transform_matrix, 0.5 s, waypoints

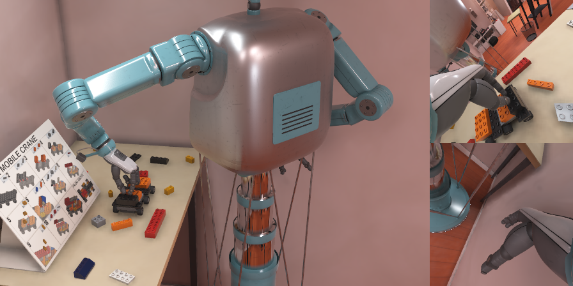R 93 -275 -12, -28 -30 -91, 87 33 -38, 96, tips 15 -12 123, 21 106 124, 4 106 125. L 198 362 84, -1 0 -100, 73 68 0, 0, tips 15 -37 125, 16 -56 125, 6 -44 75. Base. Camera -1142 999 982, 72 -53 -45, -59 -80 -1
right matrix: -0.413 0.867 -0.280 0.093 0.894 0.328 -0.304 -0.275 -0.172 -0.376 -0.911 -0.012; gripper: 0.096; thumb: 0.015 -0.012 0.123; index: 0.021 0.106 0.124; middle: 0.004 0.106 0.125
left matrix: -0.682 0.731 -0.006 0.198 0.731 0.682 0.000 0.362 0.004 -0.004 -1.000 0.084; gripper: 0.000; thumb: 0.015 -0.037 0.125; index: 0.016 -0.056 0.125; middle: 0.006 -0.044 0.075
base: 0.000 0.000 0.000

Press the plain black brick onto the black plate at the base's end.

right matrix: -0.413 0.867 -0.280 0.093 0.894 0.329 -0.304 -0.275 -0.171 -0.376 -0.911 -0.011
left matrix: -0.676 0.737 0.001 0.200 0.737 0.676 -0.005 0.361 -0.004 -0.002 -1.000 0.083; index: 0.016 -0.057 0.125; middle: 0.006 -0.044 0.074
